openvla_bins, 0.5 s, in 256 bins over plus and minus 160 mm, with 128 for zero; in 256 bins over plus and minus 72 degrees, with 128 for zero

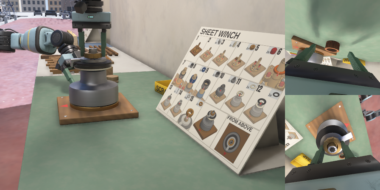R -152 -131 907, -2 96 28, -100 -1 -3, 52. L -222 -56 1148, 51 82 -27, 68 -19 71, 105. Base. Camera 1110, 1 -96 -27

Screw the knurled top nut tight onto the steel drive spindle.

128 128 128 128 125 127 155 128 128 128 128 128 128 244 128 128 128
